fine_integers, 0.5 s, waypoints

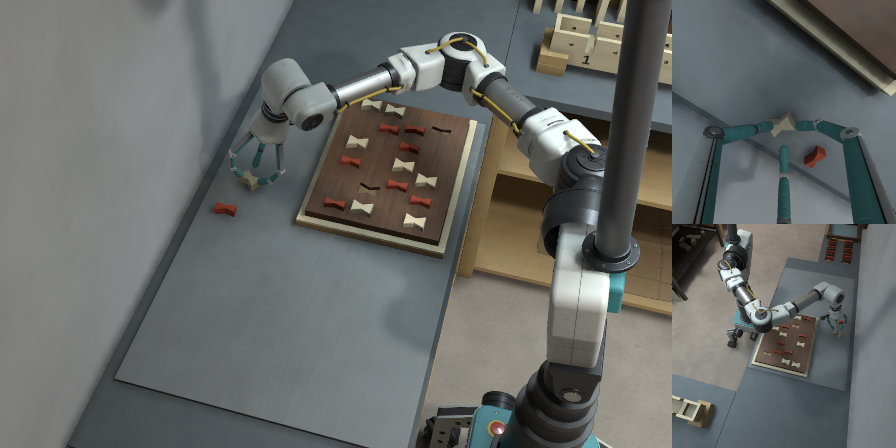R 743 -267 857, 29 0 -96, -7 100 -2, 38, tips 0 -25 200, 22 13 199, -22 13 200. Base. Camera 253 930 2259, 15 -61 -78, -96 -27 2
74317,-26686,85732,-1038,28480,-176,3787,0,-2512,19978,2195,1284,19937,-2203,1275,19962,0,0,0

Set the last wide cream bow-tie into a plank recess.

74355,-26929,85971,-438,30767,-64,3783,0,-2506,19982,2230,1340,19925,-2218,1271,19957,11,19,1
